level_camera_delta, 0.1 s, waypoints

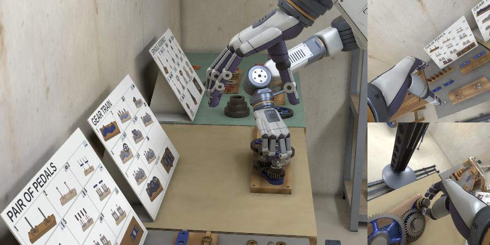R 239 642 1514, -1 100 -1, 34 0 -94, 29, tips 15 24 125, 24 68 125, 6 69 125, -10 41 66, -21 39 60. L 101 269 880, 0 100 0, 99 0 -13, 96, tips 15 12 123, 21 -106 124, 4 -106 125, -13 -107 122, -28 -104 102. Base. Camera 727, -1 33 94, 100 2 0

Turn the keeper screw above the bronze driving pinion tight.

R500500500501416499499t500500500i500499500m500500500r500500500l501501500 L500500500 B500500500
